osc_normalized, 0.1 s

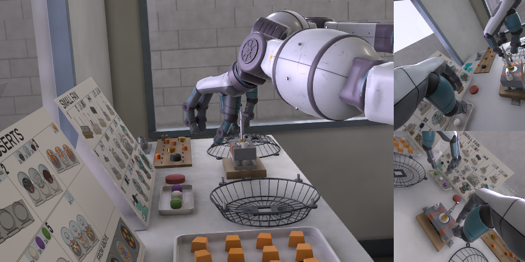R 669 -124 121, 0 0 -100, 87 49 0, 2, tips 23 41 153, 24 73 155, 9 55 81. L 744 97 147, 25 -24 -94, -69 64 -35, 40, tips 22 -28 153, 30 -88 154, 6 -88 154. Base. Camera 707 1263 386, 5 -98 -20, -100 -4 -5

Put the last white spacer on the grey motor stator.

[0.000, 0.001, -0.031, 0.000, 0.000, 0.000, 1.00, 0.000, 0.000, 0.000, 0.000, 0.000, 0.000, 0.000, 0.000, 0.000, 0.000, 0.000, 0.000, 0.000, 0.000, 0.000, 0.33, 0.000, 0.000, 0.000, 0.000, 0.000, 0.000, 0.000, 0.000, 0.000, 0.000, 0.000, 0.000]
